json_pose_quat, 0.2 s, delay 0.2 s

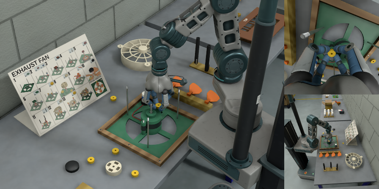R 357 137 888, 0 0 -100, 28 96 0, 22, tips 0 -20 158, 21 0 157, 0 20 158, -20 0 158. Base. Camera -609 1089 2024, 58 -52 -63, -67 -74 0
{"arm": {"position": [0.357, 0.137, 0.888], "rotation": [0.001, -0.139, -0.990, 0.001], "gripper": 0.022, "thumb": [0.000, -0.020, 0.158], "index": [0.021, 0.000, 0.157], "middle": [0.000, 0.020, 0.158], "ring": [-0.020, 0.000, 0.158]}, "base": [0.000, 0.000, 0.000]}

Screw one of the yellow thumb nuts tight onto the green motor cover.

{"arm": {"position": [0.357, 0.138, 0.888], "rotation": [0.000, -0.488, -0.873, 0.000], "gripper": 0.018, "thumb": [0.000, -0.019, 0.157], "index": [0.020, 0.000, 0.157], "middle": [0.000, 0.019, 0.157], "ring": [-0.018, 0.000, 0.157]}}
